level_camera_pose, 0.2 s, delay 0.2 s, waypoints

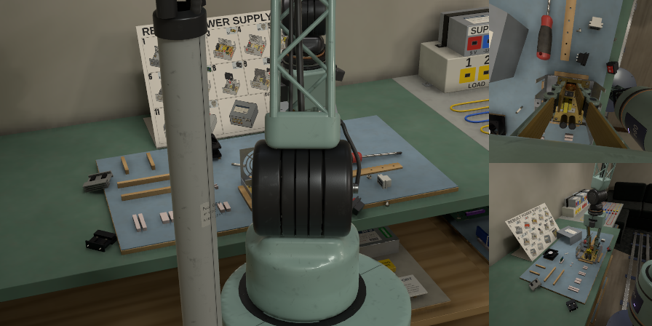R 100 756 1418, 0 100 1, 28 1 -96, 27. Base. Camera 816, -2 46 89, 100 3 0
R525689605500600501528501404027 B500500500

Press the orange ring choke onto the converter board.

R525692604499600500527500404018
